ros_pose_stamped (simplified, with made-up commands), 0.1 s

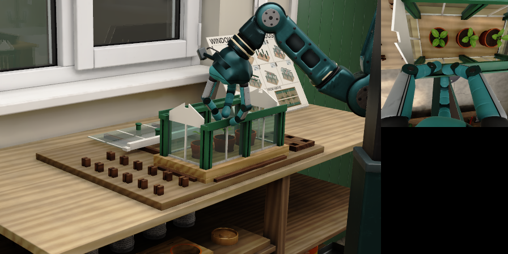R 141 363 1058, 22 8 -97, 32 -95 -1, 14, tips 0 -15 151, 3 2 145, -22 13 152. Base. Camera -1211 400 1380, 97 3 -25, 4 -100 3
pose: {position: {x: 0.1406, y: 0.3628, z: 1.0577}, orientation: {x: -0.980, y: -0.161, z: -0.117, w: 0.022}}
gripper: {position: 0.0135}
thumb: {thumb_x: 0.0000, thumb_y: -0.0155, thumb_z: 0.1506}
index: {index_x: 0.0034, index_y: 0.0020, index_z: 0.1448}
middle: {middle_x: -0.0223, middle_y: 0.0129, middle_z: 0.1524}
base: {forward: 0.0000, left: 0.0000, turn_left: 0.000}

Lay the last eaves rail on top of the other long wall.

pose: {position: {x: 0.1408, y: 0.3629, z: 1.0574}, orientation: {x: -0.980, y: -0.162, z: -0.117, w: 0.023}}
gripper: {position: 0.0183}
thumb: {thumb_x: 0.0000, thumb_y: -0.0177, thumb_z: 0.1507}
index: {index_x: 0.0064, index_y: 0.0040, index_z: 0.1458}
middle: {middle_x: -0.0243, middle_y: 0.0139, middle_z: 0.1524}
base: {forward: -0.0001, left: 0.0000, turn_left: 0.000}
